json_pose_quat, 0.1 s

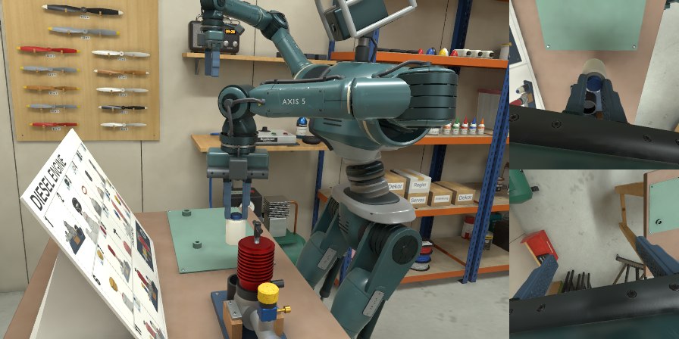R 387 -277 368, 0 0 -100, 0 100 0, 110. L 445 303 127, -1 0 -100, -97 23 1, 21. Base. Camera 630 991 403, -29 -92 -26, -96 29 5
{"right": {"position": [0.387, -0.277, 0.368], "rotation": [0.000, 0.000, 1.000, 0.000], "gripper": 0.110}, "left": {"position": [0.445, 0.303, 0.127], "rotation": [0.005, 0.620, -0.785, -0.002], "gripper": 0.021}, "base": [0.000, 0.000, 0.000]}

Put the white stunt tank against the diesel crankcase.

{"left": {"position": [0.453, 0.350, 0.129], "rotation": [0.003, 0.620, -0.785, -0.004], "gripper": 0.015}}
